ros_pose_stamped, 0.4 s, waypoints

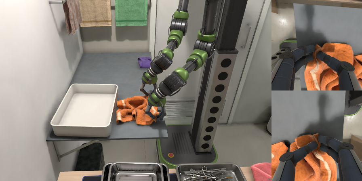R 361 234 37, 2 -1 -100, -100 3 -2, 1, tips 0 -7 140, 12 11 144, -12 12 145. L 343 445 38, 3 0 -100, 100 -4 3, 3, tips 0 8 140, 12 -12 144, -12 -12 145. Base. Camera 464 1297 781, -2 -83 -56, -100 3 -1
right_pose: {position: {x: 0.3609, y: 0.2342, z: 0.0374}, orientation: {x: -0.695, y: 0.719, z: -0.010, w: 0.005}}
right_gripper: {position: 0.0014}
right_thumb: {thumb_x: 0.0000, thumb_y: -0.0070, thumb_z: 0.1403}
right_index: {index_x: 0.0115, index_y: 0.0108, index_z: 0.1444}
right_middle: {middle_x: -0.0115, middle_y: 0.0123, middle_z: 0.1449}
left_pose: {position: {x: 0.3429, y: 0.4451, z: 0.0380}, orientation: {x: 0.720, y: 0.694, z: 0.009, w: 0.010}}
left_gripper: {position: 0.0026}
left_thumb: {thumb_x: 0.0000, thumb_y: 0.0075, thumb_z: 0.1403}
left_index: {index_x: 0.0115, index_y: -0.0120, index_z: 0.1443}
left_middle: {middle_x: -0.0115, middle_y: -0.0123, middle_z: 0.1446}
base: {forward: 0.0000, left: 0.0000, turn_left: 0.000}

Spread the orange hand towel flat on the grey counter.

right_pose: {position: {x: 0.3587, y: 0.2341, z: 0.0557}, orientation: {x: -0.696, y: 0.718, z: -0.010, w: 0.006}}
right_gripper: {position: 0.0000}
right_thumb: {thumb_x: 0.0000, thumb_y: 0.0113, thumb_z: 0.1295}
right_index: {index_x: 0.0115, index_y: -0.0094, index_z: 0.1347}
right_middle: {middle_x: -0.0115, middle_y: -0.0094, middle_z: 0.1345}
left_pose: {position: {x: 0.3416, y: 0.4439, z: 0.0562}, orientation: {x: 0.717, y: 0.697, z: 0.007, w: 0.009}}
left_gripper: {position: 0.0000}
left_thumb: {thumb_x: 0.0000, thumb_y: -0.0126, thumb_z: 0.1291}
left_index: {index_x: 0.0115, index_y: 0.0071, index_z: 0.1355}
left_middle: {middle_x: -0.0115, middle_y: 0.0078, middle_z: 0.1351}
base: {forward: -0.0001, left: -0.0003, turn_left: 0.001}
